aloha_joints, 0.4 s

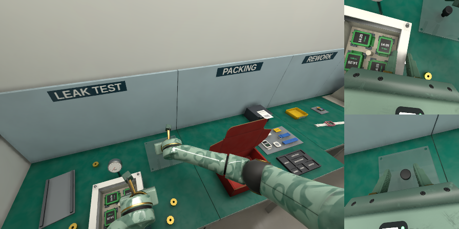R joints 42 21 -62 76 20 -63 -101, 600 -139 80, 73 0 -69, 1 -100 1, 56. L joints 16 8 -59 107 19 -106 -89, 387 10 94, 58 -2 -81, -2 -100 1, 22. Torso joints 430. Base. Camera 119 -27 678, 74 -25 -63, -32 -95 0
[0.284, 0.143, -1.024, 1.869, 0.325, -1.846, -1.548, 0.20, 0.726, 0.366, -1.082, 1.330, 0.340, -1.097, -1.767, 0.51, 0.430, 0.000, 0.000, 0.000]

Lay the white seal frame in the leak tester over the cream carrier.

[0.288, 0.151, -1.041, 1.838, 0.306, -1.807, -1.541, 0.11, 0.726, 0.366, -1.082, 1.330, 0.340, -1.097, -1.767, 0.51, 0.430, 0.000, 0.000, 0.000]
